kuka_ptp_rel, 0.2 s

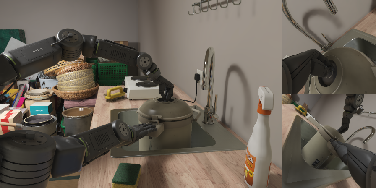R joints 73 -18 -97 51 -132 17 -147, 526 328 21, 22 41 -89, 42 78 46, 25, tips 46 87 63, 22 120 81, 4 129 86, -15 122 82, -33 104 71. L joints -57 132 24 55 130 -35 4, 635 529 130, 1 0 -100, -97 -26 -1, 0, tips 11 -41 102, 19 -38 104, 3 -40 104, -10 -42 102, -23 -44 92. Torso joints 730. Camera 559 -458 414, -3 97 -25, 100 3 0

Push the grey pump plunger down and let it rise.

R: PTP_REL {A1 0.08, A2 -0.27, A3 -0.26, A4 -0.52, A5 0.83, A6 -0.23, A7 -0.54}
R: GRIP(10.2)
R: SET_middle({middle_x -0.3, middle_y 1.2, middle_z -0.7})
L: PTP_REL {A1 -0.62, A2 0.05, A3 0.42, A4 -0.53, A5 0.20, A6 -0.07, A7 -0.31}
L: SET_thumb({thumb_x -0.3, thumb_y 2.9, thumb_z 1.5})
L: SET_index({index_x 0.4, index_y -1.2, index_z 0.7})
L: SET_middle({middle_x 0.0, middle_y -0.9, middle_z 0.3})
